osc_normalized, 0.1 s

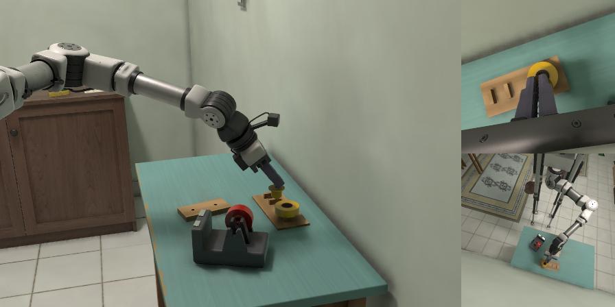R 856 116 101, 59 -9 -81, -15 -99 0, 4. Camera 433 -993 608, 25 90 -35, 96 -28 -3

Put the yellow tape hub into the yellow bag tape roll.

[0.002, -0.002, -0.002, 0.001, 0.000, -0.015, 1.00]
